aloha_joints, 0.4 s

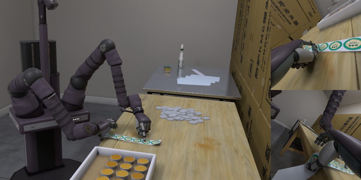R joints -10 63 3 99 -118 -63 30, 465 202 0, -27 58 -77, -33 69 64, 80, tips 15 -5 140, 21 89 141, 4 90 141, -12 90 136, -28 93 121. L joints -6 34 -37 128 -45 -47 22, 587 355 -14, 32 -15 -94, -94 9 -33, 0, tips 34 -89 105, 31 -116 140, 5 -31 67, -8 -30 61, -21 -30 56. Torso joints 393. Camera 1867 -539 727, -80 53 -28, 54 84 4
[-0.101, 0.588, -0.651, 2.238, -0.790, -0.813, 0.376, 0.00, 0.034, -0.089, 0.105, 0.031, -0.116, 0.140, 0.005, -0.031, 0.067, -0.008, -0.030, 0.061, -0.021, -0.030, 0.056, -0.180, 1.094, 0.057, 1.728, -2.052, -1.104, 0.523, 0.70, 0.015, -0.005, 0.140, 0.021, 0.089, 0.141, 0.004, 0.090, 0.141, -0.012, 0.090, 0.136, -0.028, 0.093, 0.121, 0.393]

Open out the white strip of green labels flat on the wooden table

[-0.042, 0.640, -0.648, 2.113, -0.882, -0.772, 0.481, 0.00, 0.035, -0.089, 0.106, 0.027, -0.111, 0.142, 0.005, -0.031, 0.067, -0.008, -0.030, 0.061, -0.022, -0.030, 0.056, -0.182, 1.085, 0.059, 1.733, -2.051, -1.104, 0.526, 0.69, 0.015, -0.005, 0.140, 0.021, 0.089, 0.141, 0.004, 0.089, 0.140, -0.012, 0.091, 0.136, -0.028, 0.093, 0.121, 0.394]
